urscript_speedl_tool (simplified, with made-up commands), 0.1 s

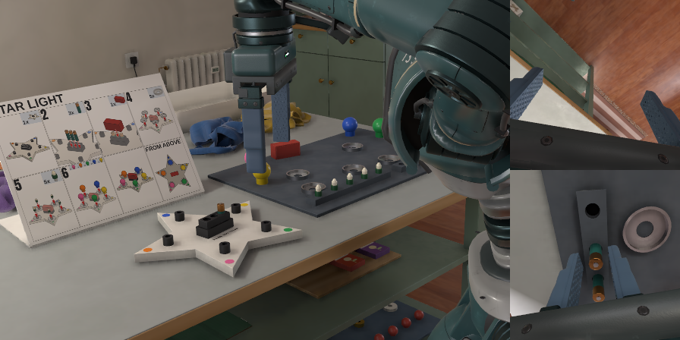R 362 509 1622, 0 100 0, -76 0 65, 30. L 5 233 777, 0 100 0, -26 0 -97, 110. Base. Camera 562, -2 32 95, 100 5 0

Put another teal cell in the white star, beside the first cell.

right: speedl(in_tool([-0.001, -0.001, 0.003, 0.00, 0.00, 0.00]), a=5)
right: rq_move(255)
left: speedl(in_tool([0.000, 0.000, 0.000, 0.00, 0.00, 0.00]), a=5)
left: rq_move(0)
set_base([0.000, 0.000, 0.00])
